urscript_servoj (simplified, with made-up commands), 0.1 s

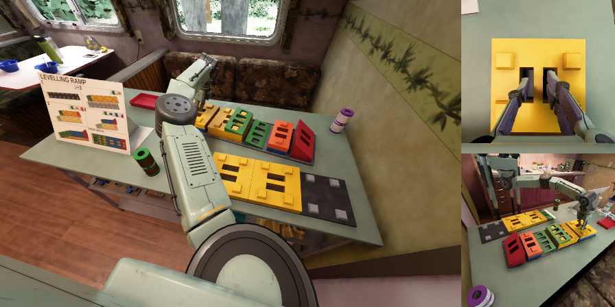R joints -45 103 107 46 -89 -84 98, 872 360 71, 5 37 -93, 99 -13 0, 32. Torso joints 618. Base. Head 14 50. Camera 231 19 543, 62 15 -77, 24 -97 0
servoj([-0.7830, 1.7902, 1.8682, 0.7978, -1.5517, -1.4619, 1.7021])
rq_move(186)
set_torso([0.618])
set_base([0.000, 0.000, 0.0000])
set_head([0.2430, 0.8730])

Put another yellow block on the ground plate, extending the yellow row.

servoj([-0.7867, 1.7744, 1.8710, 0.8075, -1.5429, -1.4477, 1.6905])
